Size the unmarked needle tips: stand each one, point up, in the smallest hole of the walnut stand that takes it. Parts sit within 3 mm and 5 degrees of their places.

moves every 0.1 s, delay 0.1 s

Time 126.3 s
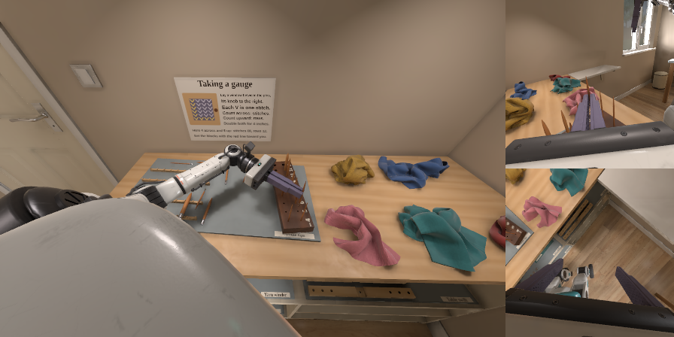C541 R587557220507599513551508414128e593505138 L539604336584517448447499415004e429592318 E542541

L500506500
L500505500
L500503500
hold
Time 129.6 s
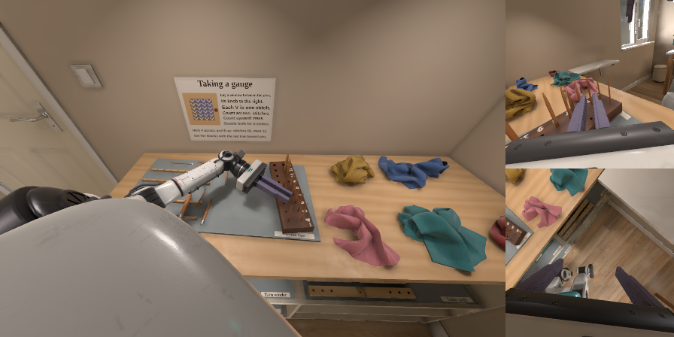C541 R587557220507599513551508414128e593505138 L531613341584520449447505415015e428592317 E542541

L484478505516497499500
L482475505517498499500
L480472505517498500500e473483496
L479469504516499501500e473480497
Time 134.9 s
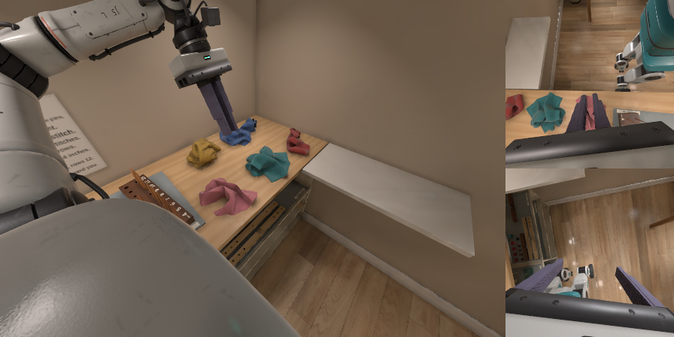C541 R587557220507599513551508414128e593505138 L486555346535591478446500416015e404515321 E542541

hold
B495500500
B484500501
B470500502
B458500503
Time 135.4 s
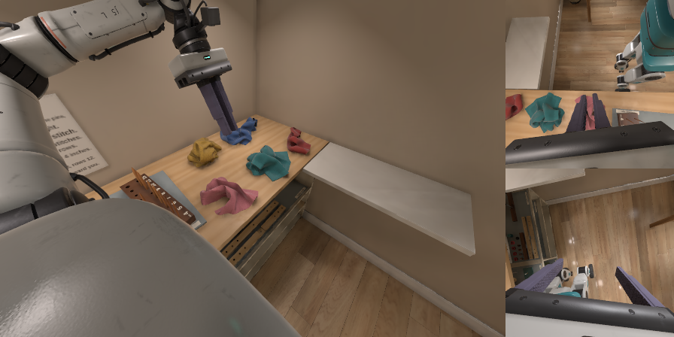C542 R587557220507599513551508414128e593504137 L486555346534591478446500416015e403515320 E542541

B448500503
B442500504
B439500504
B439500504
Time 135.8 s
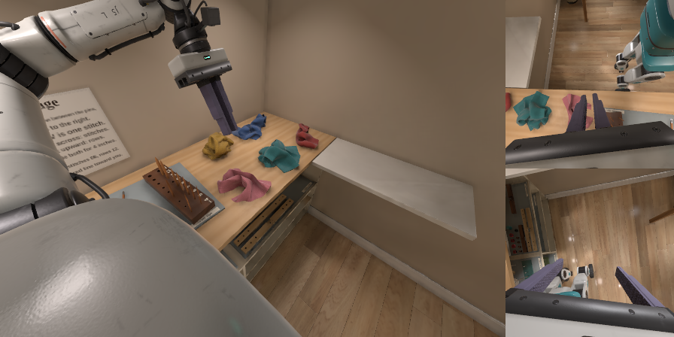C541 R587557220507599513551508414128e593505138 L486555346535591478446500416015e403515321 E542541

B442499504
B448499503
B456500503
B467500502
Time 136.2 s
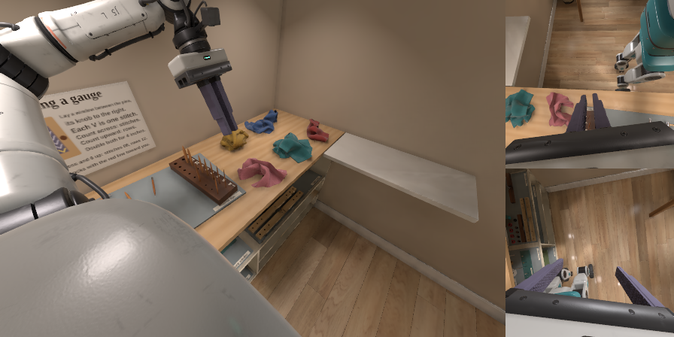C541 R587557220507599514551508414128e593505138 L487555346535591478446501416015e404515321 E542541

B480500501
hold
hold
hold
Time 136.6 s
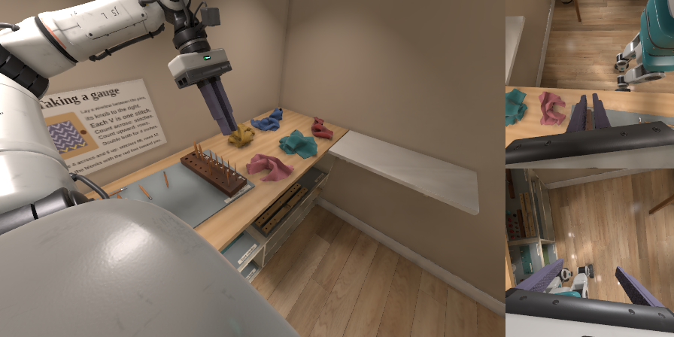C541 R587557220508599514551508414128e594505138 L487555347535591478446501416015e404516321 E542541

hold
hold
hold
hold
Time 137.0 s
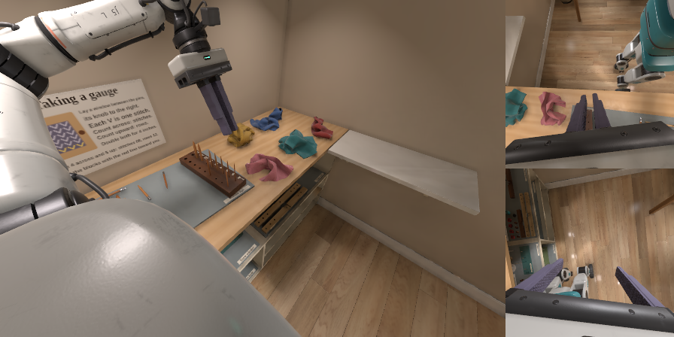C541 R587557220507599513551508414128e593505138 L486555346535591478446501416015e404515321 E542541

B500500502
B500500511
B500500526
L499500500 B500500543
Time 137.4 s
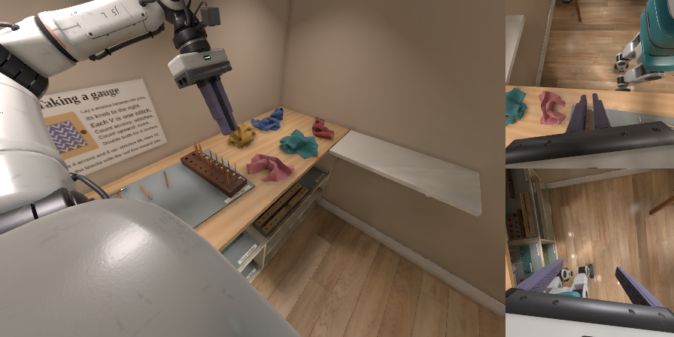C541 R587557220507599513551508414128e593505138 L486555346535591478446500416015e403515321 E542541

R499500501 B500500556
B500500563
R500500501 L499500500 B500500564
B500500559
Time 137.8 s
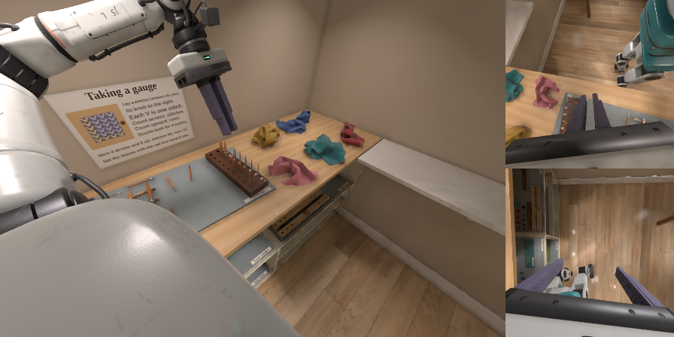C541 R587557220507599513551508414128e593504138 L486555346535591478446501416015e403516321 E542541

B500500548
B500500534
R500500499 L501500500 B500500517
hold
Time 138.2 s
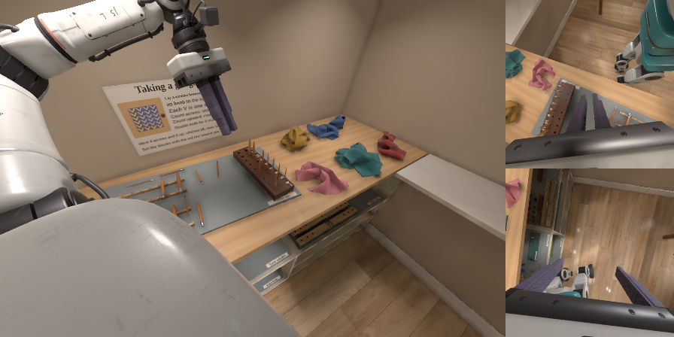C541 R587557220507599513551508414128e593504138 L486555346535591478446501416015e403516321 E542541

R501500499 L502500500
hold
R500500500 L500500500
hold
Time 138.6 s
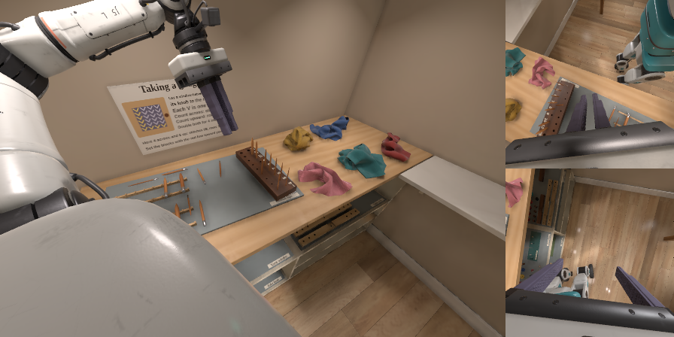C541 R587557220507599513551508414128e593505138 L487555346535591478446501416015e403515321 E542541

hold
hold
L500498500501497501512
L499496501502493502500
L497495501503489503500
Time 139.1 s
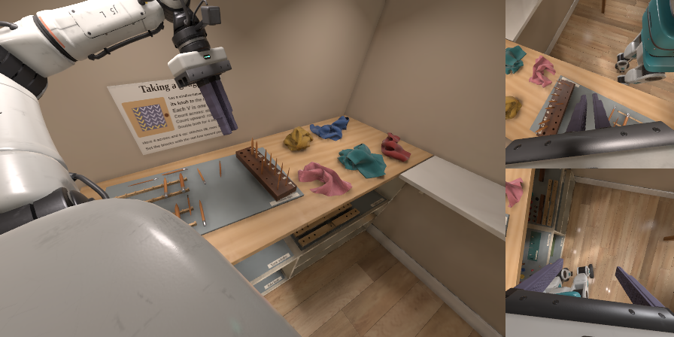C541 R587557220507599513551508414128e593505138 L486554346534592480449501414015e403515321 E542541

L495496501503485505500
L494498501504484506500
L493499501504484507500
L491501500503483507500
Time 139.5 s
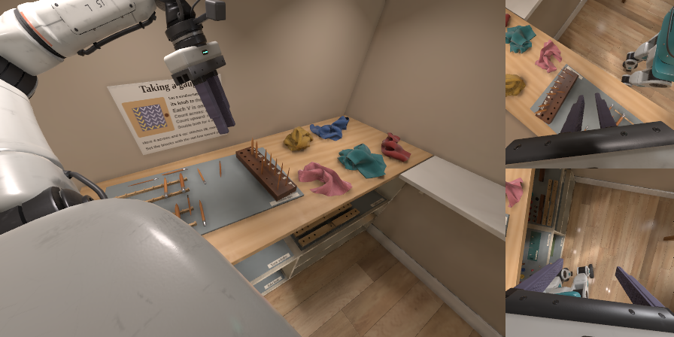C541 R587557220507599513551508414128e593505138 L485553347531595491466502406027e402515319 E542541

L490503500503483507500
L489506500502484508500
L488508500502485508500
L487509500501485509500
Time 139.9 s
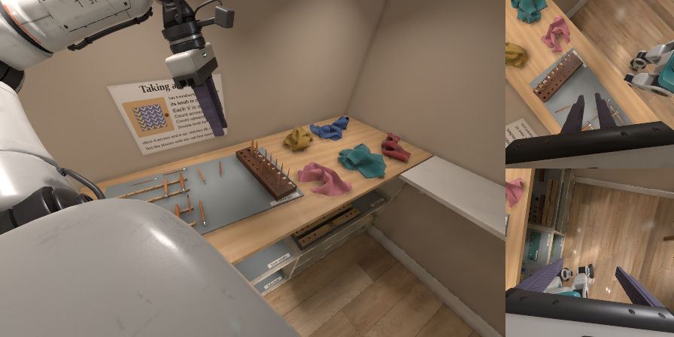C541 R587557220507599513551508414128e593505138 L480555347520598503493504400027e401512317 E542541

L486510499501484509500
L486512499500484509500
L485514499499484509500
L484515499499485509500
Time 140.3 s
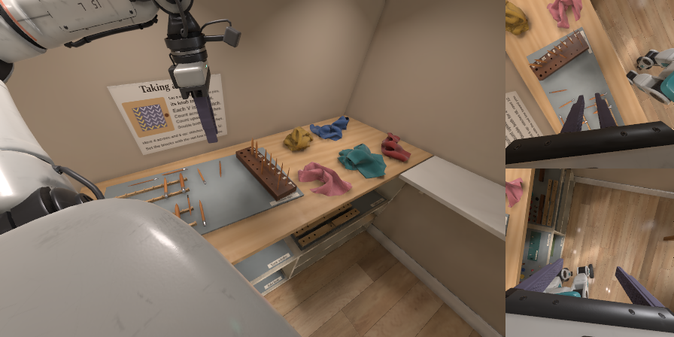C541 R587557220507599513551508414128e593505138 L474560347505600507517506402027e401508315 E542541

L484516498499485509500
L484518498498484509500e506495502
L484518498497485509500e506497504
L483519498496485509500
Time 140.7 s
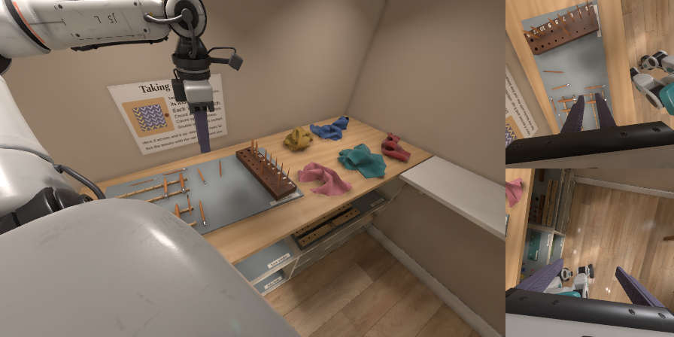C541 R587557220507599513551508414128e593505138 L467566346492600504536507407027e403505315 E542541

L482520498496484508500
L482521497496484508500
L483521497495485508500
L483521498495485507500
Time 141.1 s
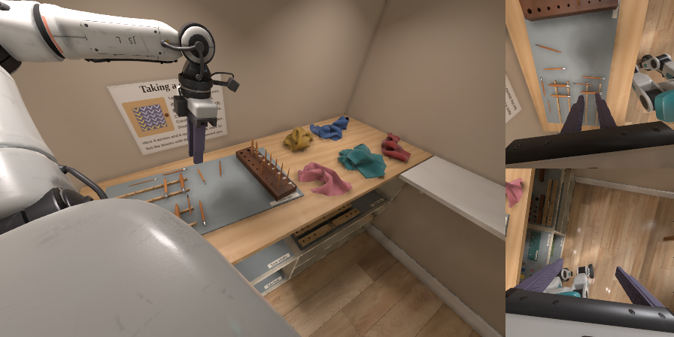C541 R587557220507599513551508414128e593505138 L459576345478597493559508419027e406504317 E542541

L483522498495484506500
L483523497494484505500
L484523497494484505500
L484522497494483504500
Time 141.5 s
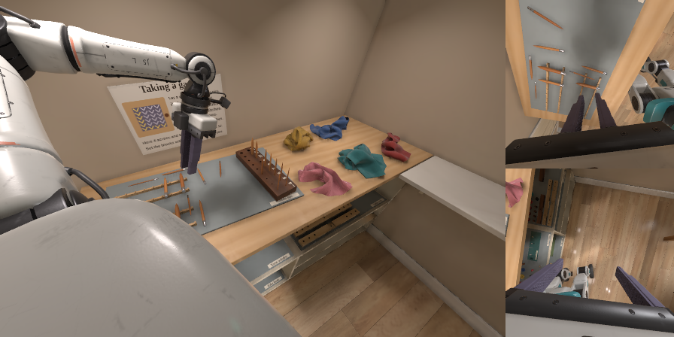C541 R587557220507599513551508414128e593505138 L451586344473594478576507435027e407507319 E542541

L484522497494483503500
L485522497495484503500
L486523497495484503500
L487522497495483502500
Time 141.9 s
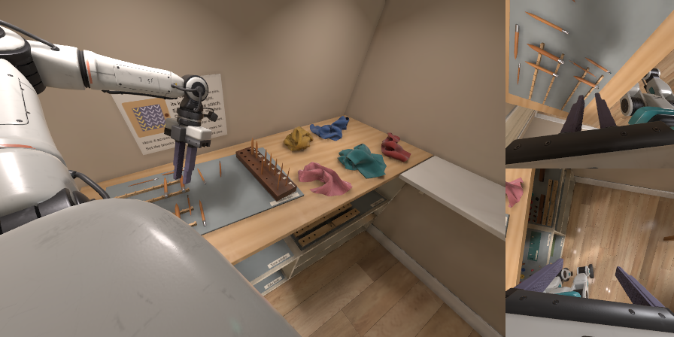C541 R587557220507599513551508414128e593505138 L444596342476590463590506456027e406512321 E542541

L487521497496482501500
L487520497496483500500
L488520497497483500500
L490519497498482500500
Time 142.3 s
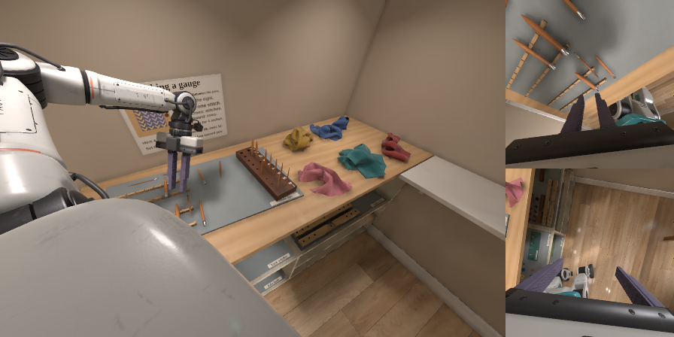C541 R587557220507599513551508414128e593505138 L438606341486586451598505482027e403518321 E542541

L491518497498482499500
L492517497499482499500
L493516497500483499500
L494515497501483498500
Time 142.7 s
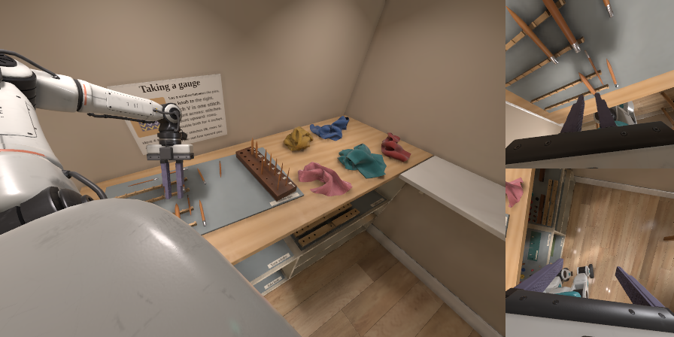C541 R587557220507599513551508414128e593505138 L435614339502585447599504509027e400519319 E542541

L495514497502482498500
L496512498503482499500
L498510498503483499500
L499507498502490500500
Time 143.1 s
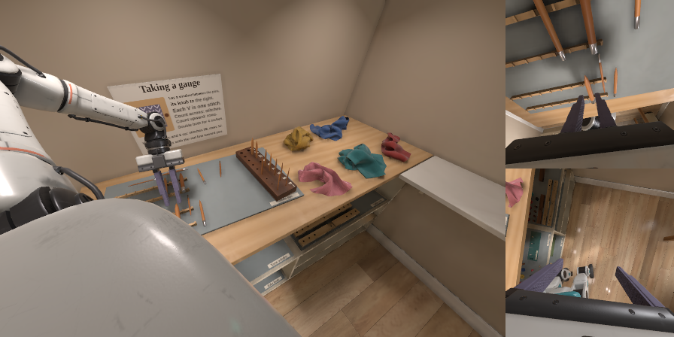C541 R587557220507599513551508414128e593505138 L433619338518586453593501536027e399515316 E542541

L500505498500497500500
L501504498
L501504498
hold
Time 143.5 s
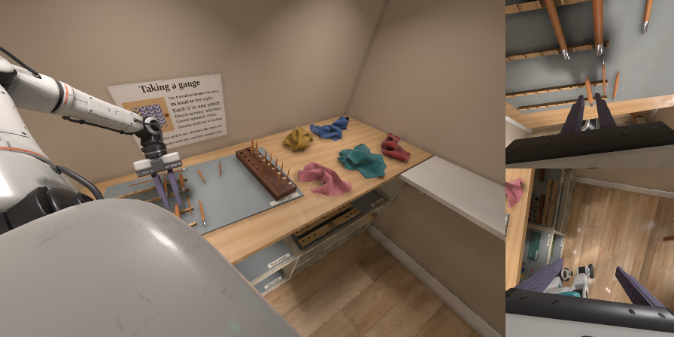C541 R587557220507599513551508414128e593505138 L433622337521586454591500542027e398514315 E542541

hold
hold
L502510495
L504520489500501500500
L504520489
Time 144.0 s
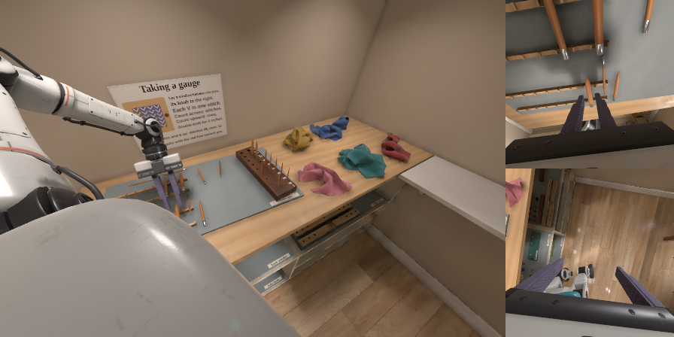C541 R587557220507599513551508414128e593505138 L433624336521587454591500541027e398515316 E542541

L503515492
L502509495
L501504497
hold
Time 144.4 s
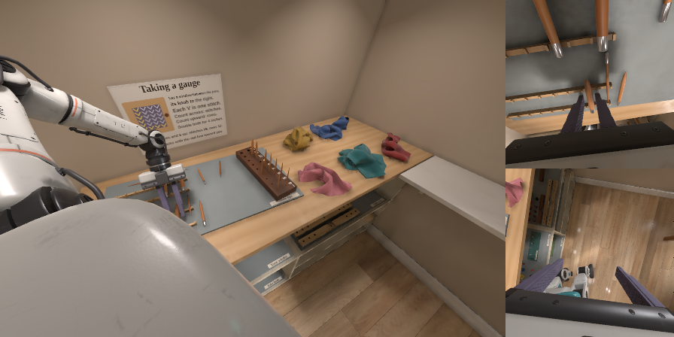C541 R587557220507599513551508414128e593505138 L435631333520586454591500541027e398518317 E542541

hold
L500500500500500500473
hold
hold
hold
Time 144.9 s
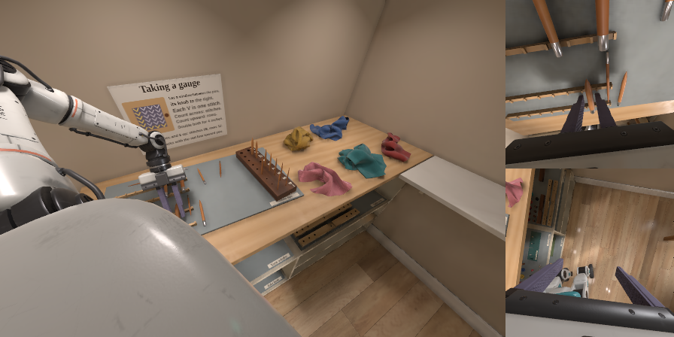C541 R587557220507599513551508414128e593505138 L435631332520586454591500541024e398518317 E542541

hold
hold
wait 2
L501495501
L501490502501500499500
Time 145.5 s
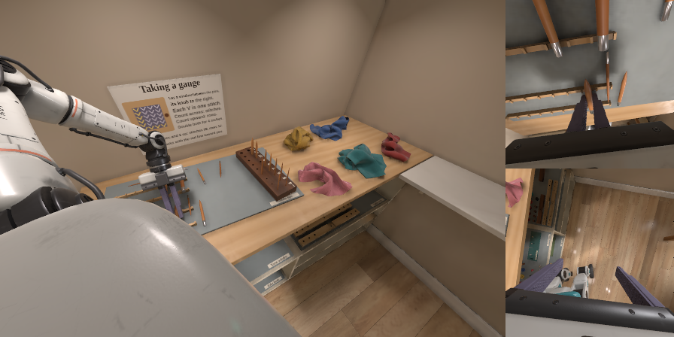C541 R587557220507599513551508414128e593505138 L435631332520586454591500541014e398518317 E542541

L503484505506502497500
L505480508511505494500
L508478512514506492500
L511479517514507491500
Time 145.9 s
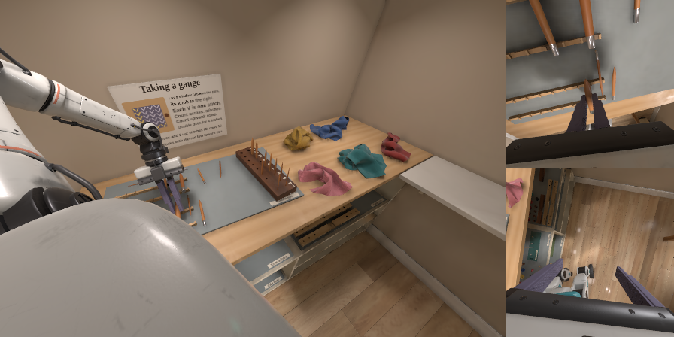C541 R587557220507599513551508414128e593505138 L436623335524590463593490536014e398511313 E542541

L513480521514507491500
L515481524514507492500
L517482527514508492500
L519483530514509492500
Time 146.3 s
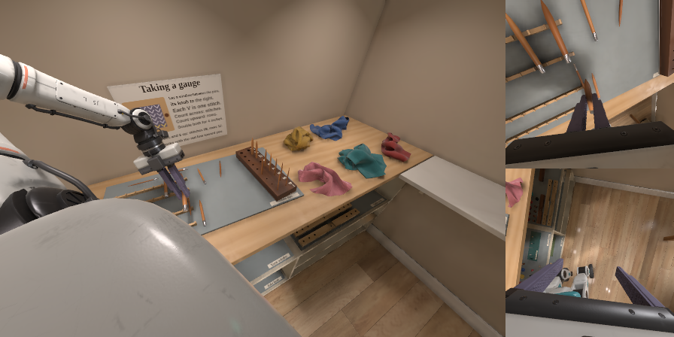C541 R587557220507599513551508414128e593505138 L443615345532593480594472521014e396505306 E542541

L521484533514509493500
L522485534514509493500
L523485536514509493500
L524486537514509494500
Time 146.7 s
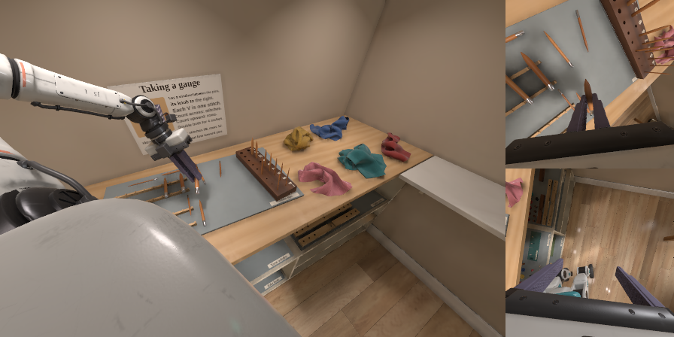C541 R587557220507599513551508414128e593505138 L452607359541591495591459500014e394507305 E542541

L524488539515509494500
L525489539515510494500
L526490540515510495500
L526491540515509496500
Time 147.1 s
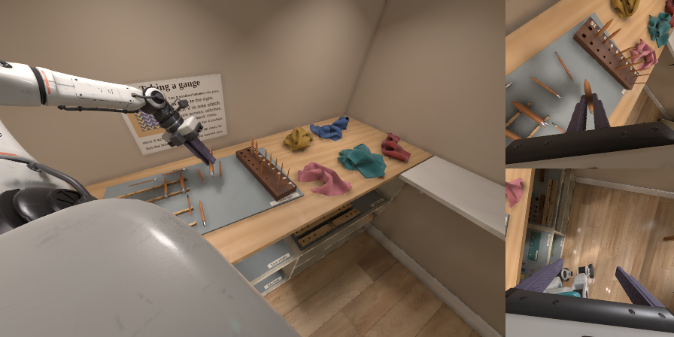C541 R587557220507599513551508414128e593505138 L463602376549587507586454477014e394515310 E542541

L526493540515509496500
L525494539515509496500
L524495539516509496500
L524496538516509496500
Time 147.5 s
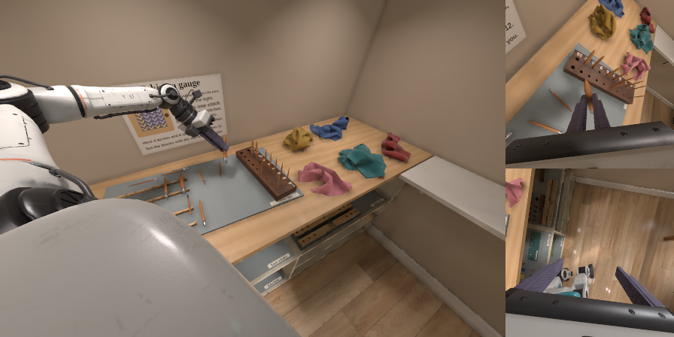C541 R587557220507599513551508414128e593505138 L474599394555581518578457455014e396529318 E542541

L524498537516509497500
L523500535516508498500
L521501533517507498500
L520502531517507497500
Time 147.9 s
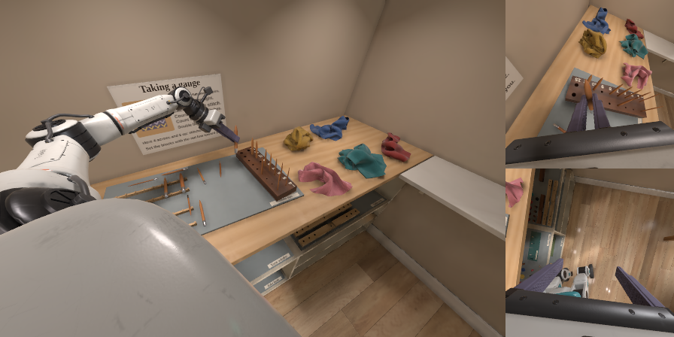C541 R587557220507599513551508414128e593505138 L483599407561574527570465438014e403550325 E542541

L518504528517507497500
L516505526517507498500
L514507522517507498500
L512508518517506498500
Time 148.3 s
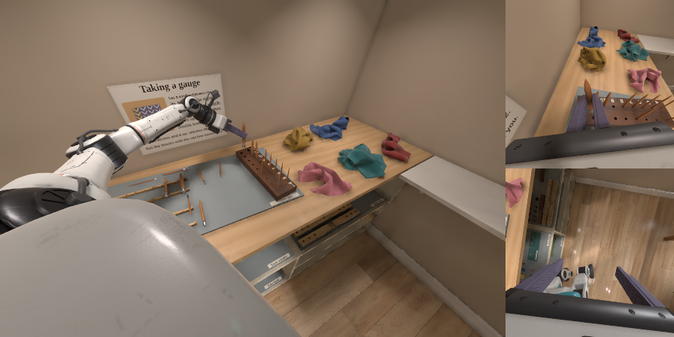C541 R587557220507599513551508414128e593505138 L492600421568562538559483421014e411560328 E542541

L508511514516504498500
L506512510514504498500
L503511506508502498500
L502509503503500499500
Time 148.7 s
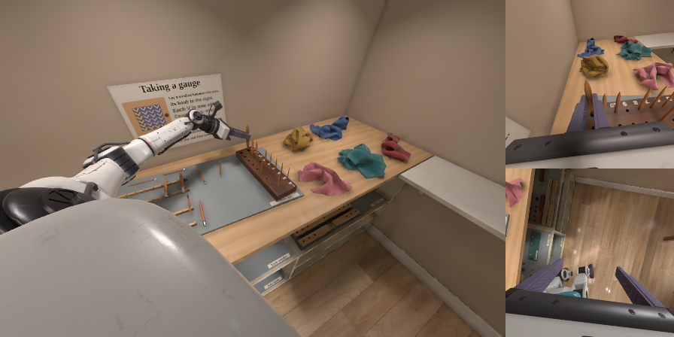C541 R587557220507599513551508414128e593505138 L495605427573551545553499415014e415568327 E542541

L501506501
L500504500
L499503500
hold
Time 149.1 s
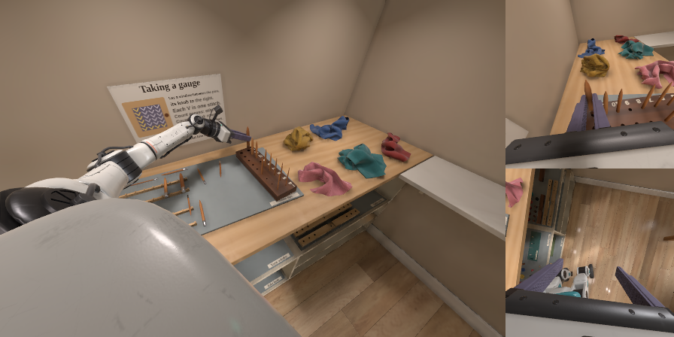C541 R587557220507599513551508414128e593505138 L495608428573550547554500416014e416570327 E542541

hold
hold
L502503499500500501500
L503506499
L502507500
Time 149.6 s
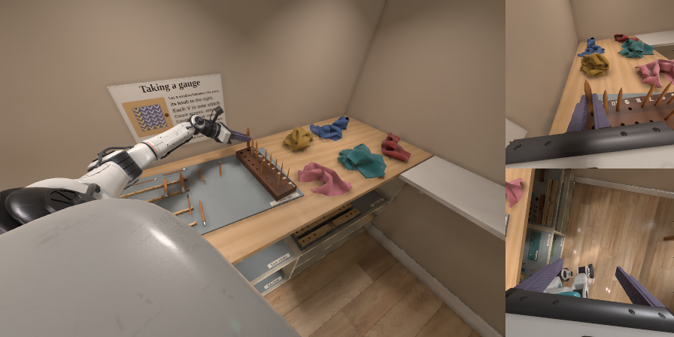C541 R587557220507599513551508414128e593505138 L496609427573550547554500416014e417571327 E542541

L500507500
L500507500
L500507500
L500504500
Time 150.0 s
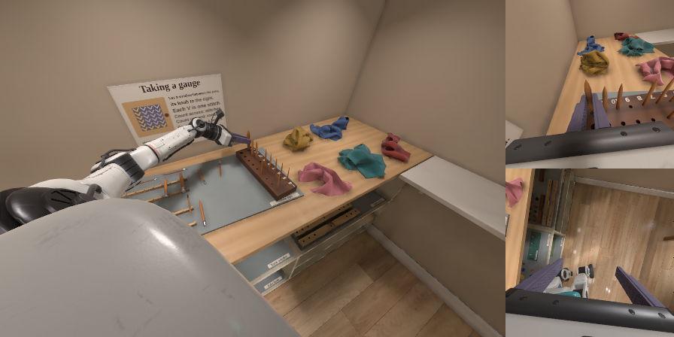C541 R587557220507599513551508414128e593505138 L496612427573550547554500416014e418572327 E542541

hold
L500500500
hold
L500501500
L500507500
L500512500
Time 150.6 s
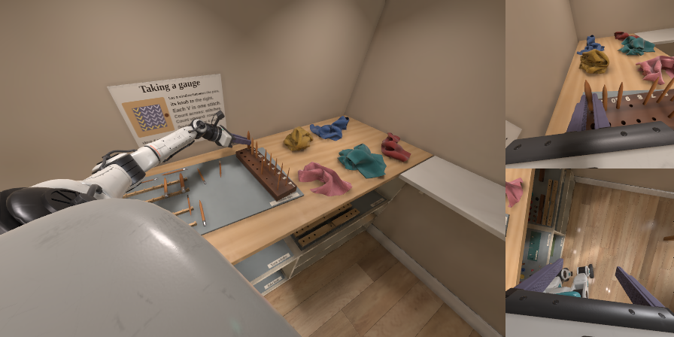C541 R587557220507599513551508414128e593505138 L496613427573550547554500416014e418573327 E542541

L500512500
L500508500500500500511
hold
hold
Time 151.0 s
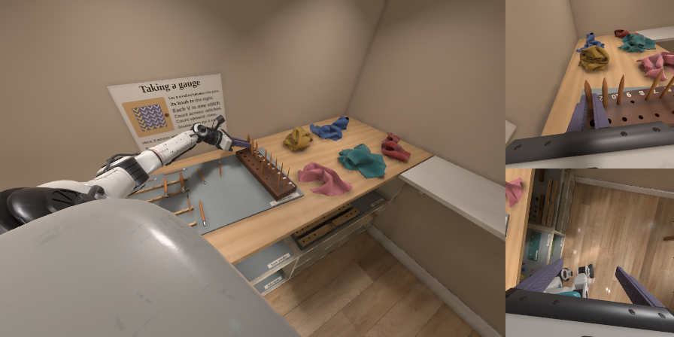C541 R587557220507599513551508414128e593505138 L496618427573550547554500416014e420575326 E542541

hold
hold
L500500500
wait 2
L496497497
L490493494
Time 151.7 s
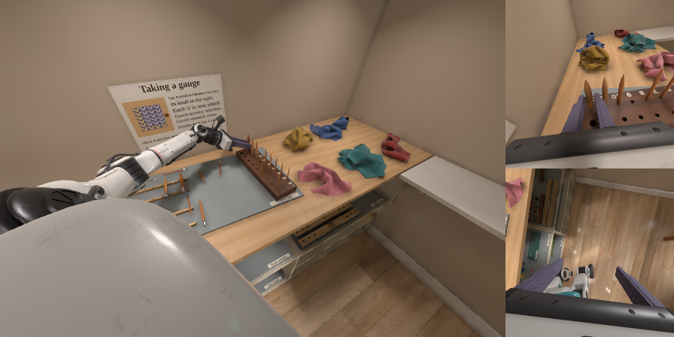C541 R587557220507599513551508414128e593505138 L496618427573550547554500416025e420575326 E542541

L485490491
L483489489
L488491492498498499500
L495494496496495498500
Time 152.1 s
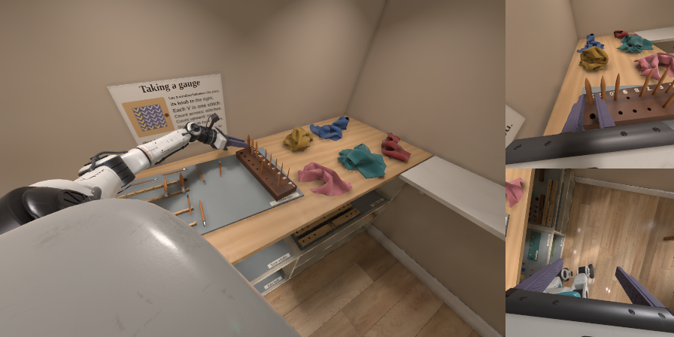C541 R587557220507599513551508414128e593505138 L490614424573550547554501416025e412571323 E542541

L496495498493491496500
L493495497491488495496
L491495496490487495500e484473498
L489495495489486494500e485470499
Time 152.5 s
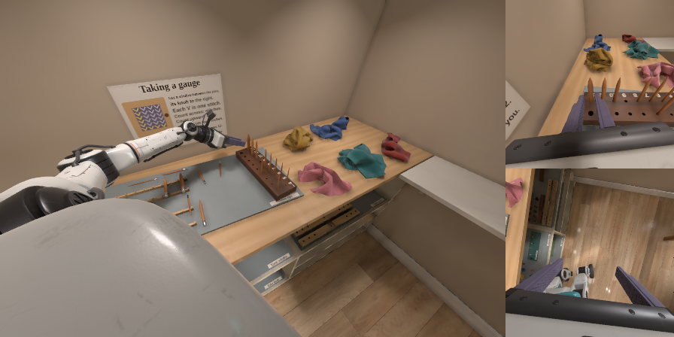C541 R587557220507599513551508414128e593505138 L487611422569551551564490424025e406565322 E542541

L487495495489486494500
L486496494490486494500
L484497494490486494500
L483497494489486495500
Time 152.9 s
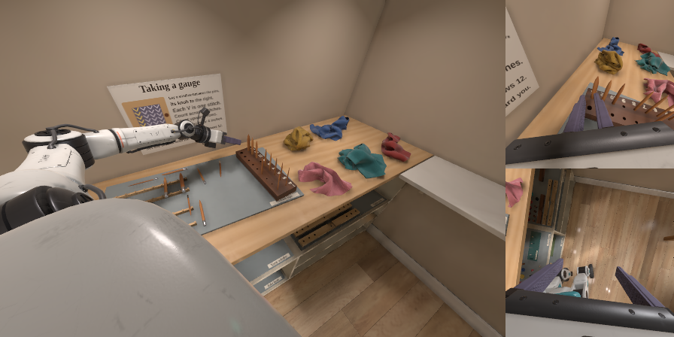C541 R587557220507599513551508414128e593504138 L483609420563554556576475440021e400551322 E542541

L482497494489486495500
L480498493489486494500
L479499492489486494500
L479499492489486494500
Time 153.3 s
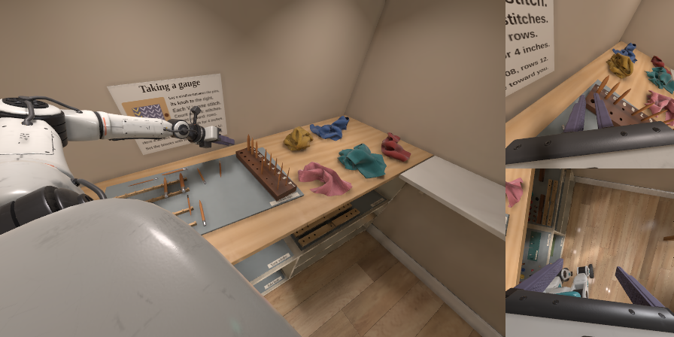C541 R587557220507599513551508414128e593504138 L474608417554559560584458465021e398536321 E542541

L478500492489486495500
L477500492490486495500
L476501491490486494500
L475501491489486494500
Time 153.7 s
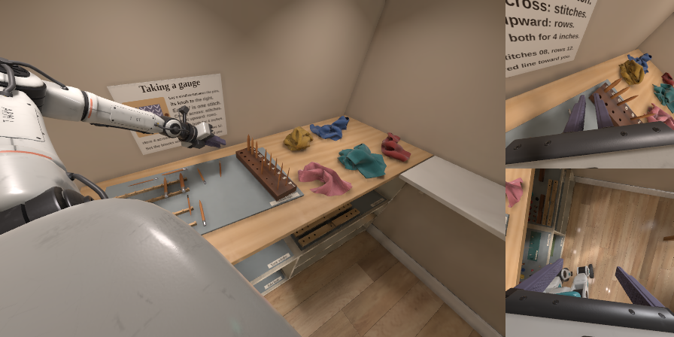C541 R587557220507599513551508414128e593504138 L464608413546564561585447491021e400521320 E542541

L475501492489486495500
L475502491489486495500
L475502491490486495500
L474502492490486495500
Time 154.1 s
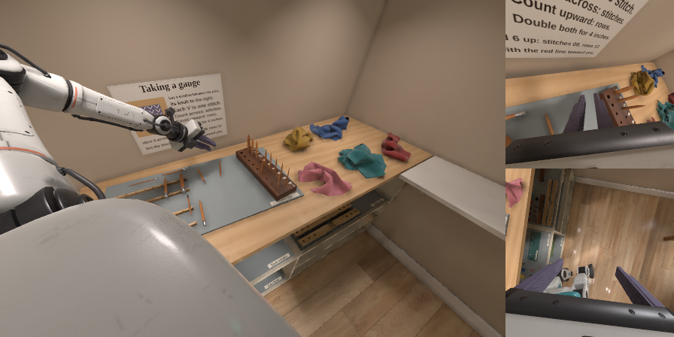C541 R587557220507599513551508414128e593504138 L453608409539570560578441519021e399514317 E542541

L474503492489486495500
L474503492489486494500
L474504491490486494500
L475504491490486495500
